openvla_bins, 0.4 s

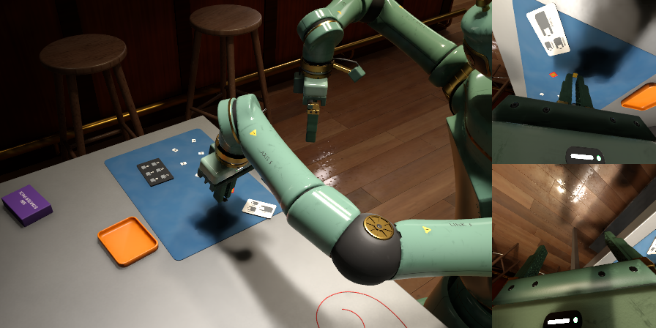R 146 -95 1064, 0 80 60, -12 60 -79, 110. L -46 57 932, -19 62 76, -75 41 -52, 8. Camera 645, 0 -80 -60

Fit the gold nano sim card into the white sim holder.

128 128 128 128 128 128 255 136 126 130 121 193 172 20
